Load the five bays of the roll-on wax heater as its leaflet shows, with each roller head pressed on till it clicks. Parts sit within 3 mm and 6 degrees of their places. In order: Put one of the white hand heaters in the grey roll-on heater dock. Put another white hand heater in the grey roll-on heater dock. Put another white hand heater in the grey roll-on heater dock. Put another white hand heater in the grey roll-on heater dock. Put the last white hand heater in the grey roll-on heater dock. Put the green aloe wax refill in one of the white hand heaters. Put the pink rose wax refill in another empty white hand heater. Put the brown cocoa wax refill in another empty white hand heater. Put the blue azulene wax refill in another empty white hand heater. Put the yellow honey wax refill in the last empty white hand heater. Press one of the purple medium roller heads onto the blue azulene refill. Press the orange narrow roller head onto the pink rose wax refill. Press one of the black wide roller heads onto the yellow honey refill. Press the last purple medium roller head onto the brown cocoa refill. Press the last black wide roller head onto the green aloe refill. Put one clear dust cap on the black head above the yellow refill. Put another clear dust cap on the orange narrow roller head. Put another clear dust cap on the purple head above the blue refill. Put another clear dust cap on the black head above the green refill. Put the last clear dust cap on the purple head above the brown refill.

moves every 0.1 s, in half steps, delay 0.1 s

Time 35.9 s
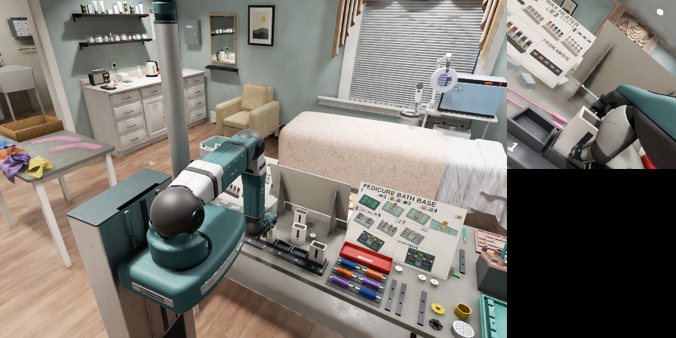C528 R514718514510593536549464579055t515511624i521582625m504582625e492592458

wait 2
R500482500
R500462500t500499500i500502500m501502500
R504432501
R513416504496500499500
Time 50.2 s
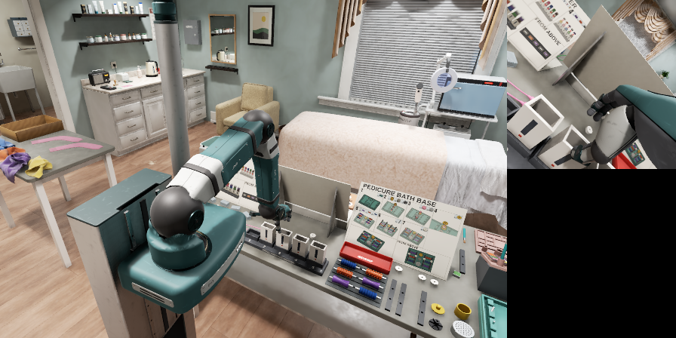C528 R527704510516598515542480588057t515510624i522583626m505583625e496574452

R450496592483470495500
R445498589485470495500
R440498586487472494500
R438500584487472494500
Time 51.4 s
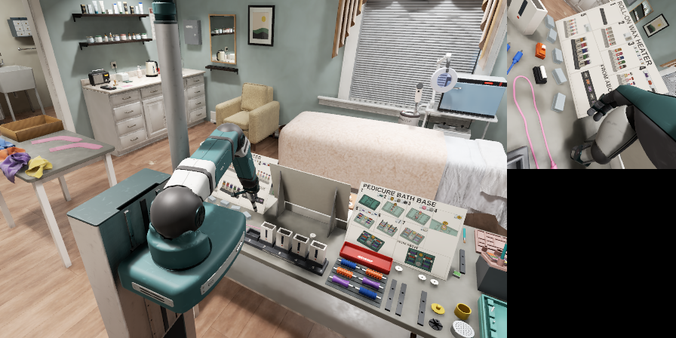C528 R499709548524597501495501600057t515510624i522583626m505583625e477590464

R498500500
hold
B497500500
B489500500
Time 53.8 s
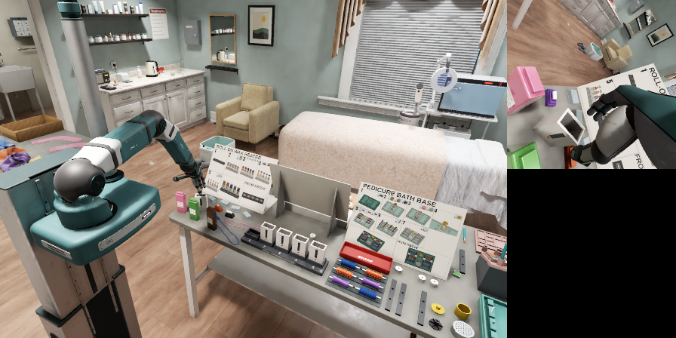C528 R429709581524597501496500600057t515510624i522583626m505583625e406590497

R496514503t500504500i499498500m500499500
R495528507500502502500t500508500i499495500m500498500
R491542508t500504500i500498500m500499500
R489546506500500502500t500508499i500495499m500496499
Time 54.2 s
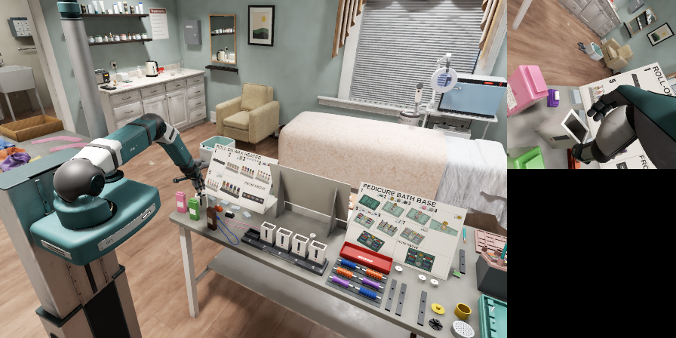C528 R428714582523597501496500600050t515516624i521579626m505581625e406595497

R490544502500498500500t500508500i500490500m500490500
R492536499t500511500i500488500m500488500
R496520499t500508500i500490500m500489500
Rt500497500i501500500m500495500
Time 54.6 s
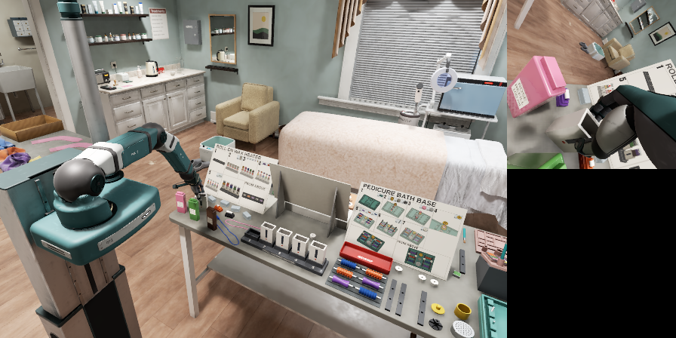C528 R426721583523597501495500600033t515523625i521570626m505571625e405602498

Rt501503499i500496499m499500500
Rt501511497i500493498m500499499
Rt502519495i499489497m500497498
Rt502518496i499488497m500495498
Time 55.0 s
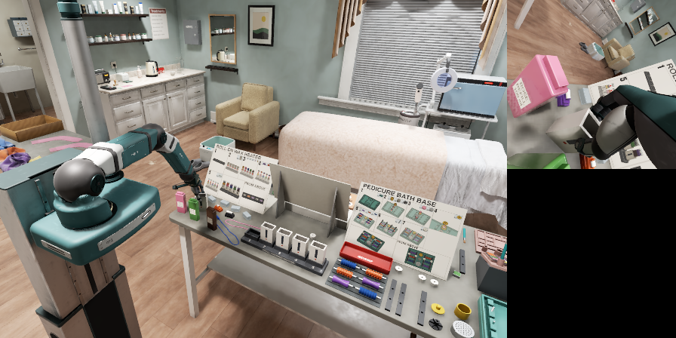C528 R426721583523597501495500600031t515524624i521570625m504571625e405602498

R500496500
R500484500
R500464500
R506436497
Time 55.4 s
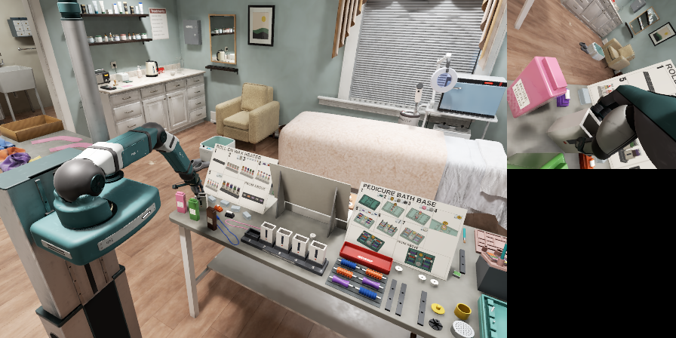C528 R426718583523597501495500600031t515524624i521570625m504570625e405599498

R515416491500502500500
R545424478500508500500
R572448463500514500500
R591472451500518502500
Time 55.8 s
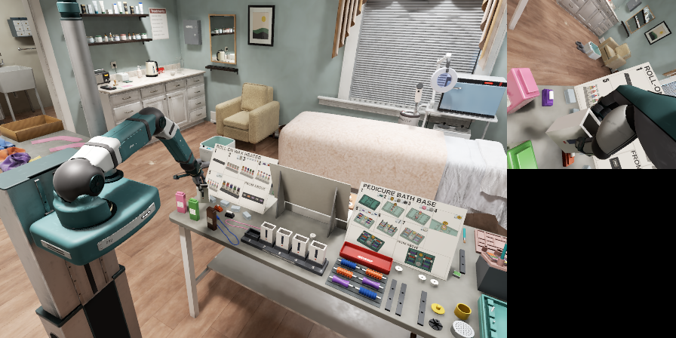C528 R435704578523597500501500600031t515524624i521570625m504570625e409585495

R594486446500518500500
R593496443500518500500
R593498439500520500500
R592500435500520500500
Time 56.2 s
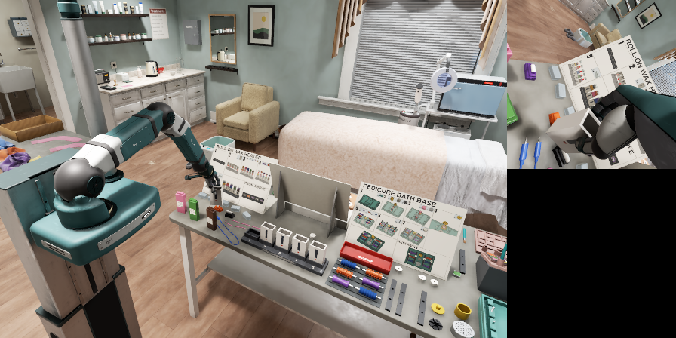C528 R453703567522597498514499599031t515524624i521570625m504570625e419581491

R589500431500518500500
R587498429500518500500
R584498426500520500500
R581498422500520500500
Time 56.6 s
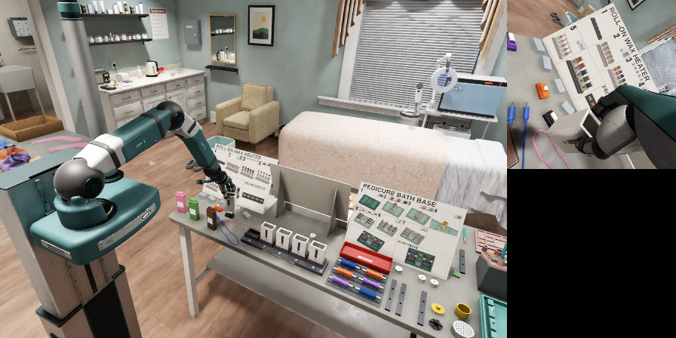C528 R471703553522597495528499596031t515524624i521570625m504570625e428578485

R579498421500520500500
R576500417500520500500
R572500416500520500500
R568506415500518500500
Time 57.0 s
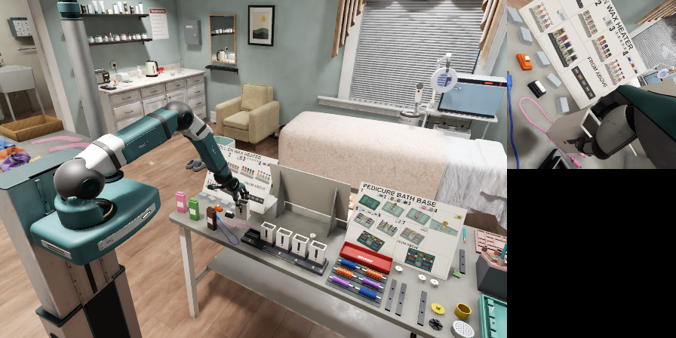C528 R487703537520598492541499591031t515524624i521570625m504570625e437576478

R560510418500518500500t501517496i500487497
R544516439500512500500
R524520463500506500500
R511514482
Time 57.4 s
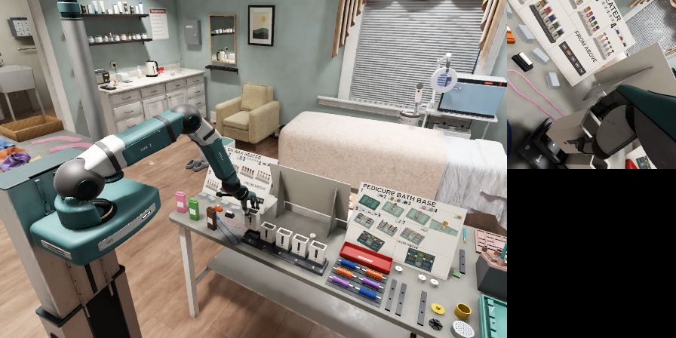C528 R496706525519598490550499587031t515524624i521569625m504570625e443578472

hold
R502498498500500500500
hold
R502500500
R504508501500502502500
